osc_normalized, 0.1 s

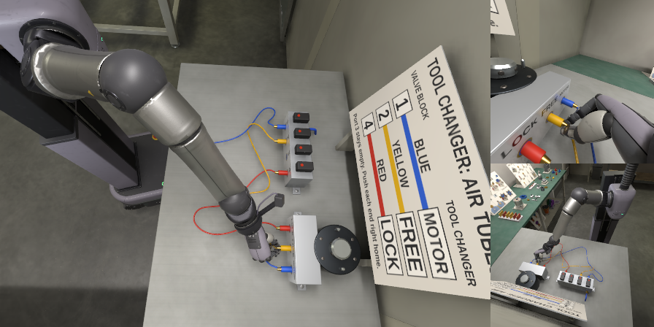R 458 -610 47, 57 -16 -81, -27 -96 0, 0, tips 11 33 105, 14 45 106, 6 37 53, -9 35 47. Base. Camera 340 -598 705, 14 33 -93, 97 -25 5

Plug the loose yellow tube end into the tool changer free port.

[0.005, 0.001, 0.001, 0.000, 0.000, 0.000, 1.00, 0.000, -0.023, 0.015, -0.003, 0.023, 0.017, 0.000, 0.006, 0.001, 0.000, 0.000, 0.000, 0.000, 0.000, 0.000]
